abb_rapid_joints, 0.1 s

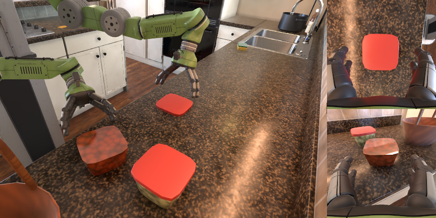R joints -54 -33 83 34 81 90 -25, 515 5 970, 88 -36 -31, -38 -92 0, 126, tips 18 -74 147, 18 74 147, -18 74 147, -18 -74 147. L joints 23 38 34 30 76 -141 38, 619 331 983, 1 -38 -93, -100 -2 0, 126, tips 18 82 142, 18 -82 142, -18 -82 142, -18 82 142. Torso joints 751. Camera 949 -251 1354, -45 68 -58, 81 58 5
T_ROB_R: MoveAbsJ [-54.0,-32.5,82.6,34.1,80.5,89.8,-25.1], vmax, fine, tool0;
T_ROB_R: g_MoveTo 126.1;
T_ROB_R: Set_thumb [18.4,-73.9,146.6];
T_ROB_R: Set_index [18.4,73.7,146.7];
T_ROB_R: Set_middle [-18.4,73.7,146.7];
T_ROB_R: Set_ring [-18.4,-73.7,146.7];
T_ROB_L: MoveAbsJ [23.0,38.4,34.1,29.6,76.2,-140.6,38.3], vmax, fine, tool0;
T_ROB_L: g_MoveTo 126.1;
T_ROB_L: Set_thumb [18.4,81.9,141.7];
T_ROB_L: Set_index [18.4,-81.9,141.7];
T_ROB_L: Set_middle [-18.4,-81.9,141.7];
T_ROB_L: Set_ring [-18.4,81.9,141.7];
Set_torso [750.7];

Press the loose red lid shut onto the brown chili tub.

T_ROB_R: MoveAbsJ [-51.7,-30.5,80.4,33.3,81.5,86.7,-23.6], vmax, fine, tool0;
T_ROB_R: Set_thumb [18.4,-73.8,146.7];
T_ROB_R: Set_index [18.4,73.6,146.7];
T_ROB_R: Set_middle [-18.4,73.6,146.7];
T_ROB_R: Set_ring [-18.4,-73.6,146.7];
T_ROB_L: MoveAbsJ [22.4,37.8,32.6,30.7,74.6,-138.6,37.0], vmax, fine, tool0;
T_ROB_L: Set_thumb [18.4,78.9,143.7];
T_ROB_L: Set_index [18.4,-79.9,142.7];
T_ROB_L: Set_middle [-18.4,-79.9,142.7];
T_ROB_L: Set_ring [-18.4,79.9,142.7];
